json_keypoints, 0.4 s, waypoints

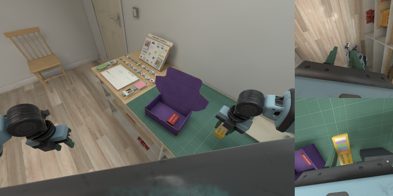R 310 -407 118, 4 -5 -100, -83 -56 0, 38. L 334 298 137, 1 -1 -100, 8 -100 1, 40. Base. Camera 105 -12 630, 66 -10 -74, -16 -99 0
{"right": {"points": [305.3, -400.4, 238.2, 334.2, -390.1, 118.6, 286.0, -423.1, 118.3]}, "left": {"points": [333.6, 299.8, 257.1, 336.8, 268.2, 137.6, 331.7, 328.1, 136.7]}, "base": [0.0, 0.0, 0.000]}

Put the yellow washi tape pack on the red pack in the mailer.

{"right": {"points": [365.5, -295.0, 241.1, 378.8, -293.8, 121.4, 363.3, -306.4, 121.2]}, "left": {"points": [333.7, 299.9, 257.0, 337.0, 268.3, 137.4, 331.9, 328.1, 136.6]}, "base": [0.1, 0.2, 0.000]}
